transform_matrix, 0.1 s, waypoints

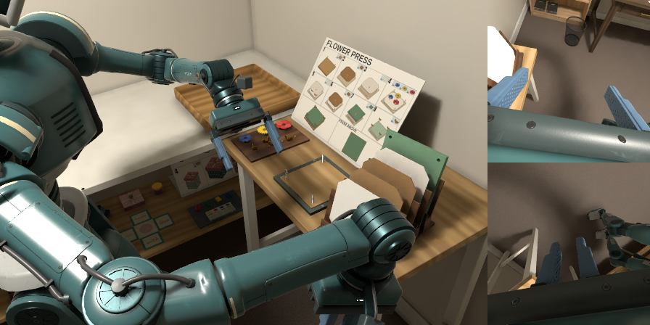R 514 -400 210, -23 1 -97, -97 2 23, 23. L 457 -8 264, 24 -76 -61, -95 -30 0, 110. Base. Camera 382 -738 793, 6 80 -60, 99 -13 -9
right matrix: -0.026 -0.973 -0.231 0.514 -1.000 0.025 0.011 -0.400 -0.005 0.231 -0.973 0.210; gripper: 0.023
left matrix: 0.184 -0.952 0.243 0.457 -0.580 -0.305 -0.756 -0.008 0.794 -0.002 -0.608 0.264; gripper: 0.110
base: 0.000 0.000 0.000

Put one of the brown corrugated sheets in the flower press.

right matrix: -0.026 -0.972 -0.232 0.515 -1.000 0.025 0.010 -0.400 -0.004 0.232 -0.973 0.211
left matrix: 0.184 -0.953 0.242 0.457 -0.579 -0.304 -0.756 -0.007 0.794 -0.001 -0.607 0.265
base: 0.031 0.011 0.147
